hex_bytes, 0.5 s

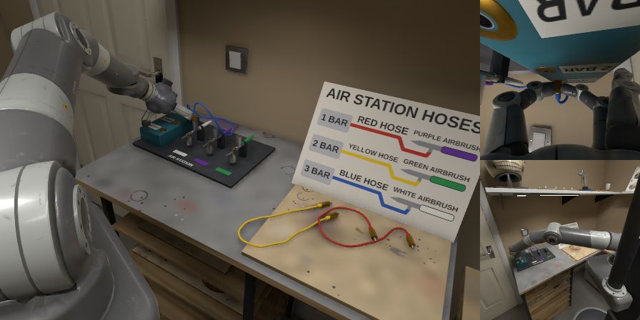R -167 527 1101, 56 62 55, -68 -3 73, 6, tips 0 -18 160, 30 105 172, 0 11 163, -30 107 171. Camera 1498, 2 55 84, 100 -3 0

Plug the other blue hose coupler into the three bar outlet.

8007FE809800800800CED8007498008008737A78008ED80280086B7B4
